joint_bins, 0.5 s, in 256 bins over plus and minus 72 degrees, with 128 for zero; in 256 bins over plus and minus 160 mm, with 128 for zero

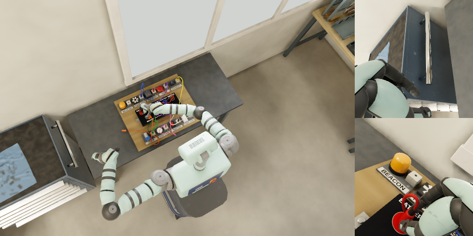R joints 74 14 -60 66 60 -66 81, 593 108 884, -5 29 -95, 98 20 0, 2, tips 14 31 104, 13 52 106, 6 38 53. L joints 80 121 -74 130 96 -94 98, 358 502 1058, -16 20 -97, -77 -64 0, 10, tips 13 -23 104, 13 -56 105, 5 -36 62. Torso joints 242. Base. Camera -69 322 2694, 26 -22 -94, -47 -88 7

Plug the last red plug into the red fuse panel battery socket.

128 129 129 130 129 126 129 0 127 122 131 126 134 131 128 128 130 128 129 128 129 128 128 128 31 128 128 128 128 128 128 128 128 128 128 128 128 128
